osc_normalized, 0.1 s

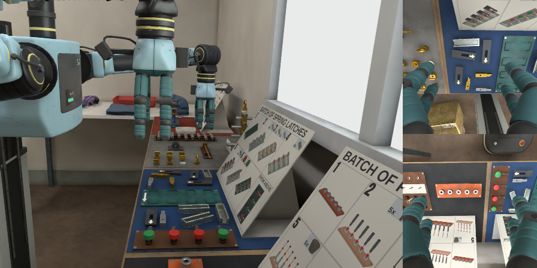R 350 -362 309, 0 0 -100, 0 100 0, 112, tips 19 -66 131, 19 66 131, -19 66 131, -19 -66 131. L 495 166 204, 0 0 -100, 0 -100 0, 96, tips 19 56 131, 19 -56 131, -19 -56 131, -19 56 131. Base. Camera 371 -888 419, 11 97 -24, 99 -10 4

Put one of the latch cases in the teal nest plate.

[0.000, 0.000, 0.000, 0.000, 0.000, 0.000, -1.00, 0.000, 0.000, 0.000, 0.000, 0.000, 0.000, 0.000, 0.000, 0.000, 0.000, 0.000, 0.000, 0.012, 0.033, -0.018, 0.000, 0.000, 0.000, -0.71, 0.000, 0.000, 0.000, 0.000, 0.000, 0.000, 0.000, 0.000, 0.000, 0.000, 0.000, 0.000, 0.000, 0.000, 0.000]
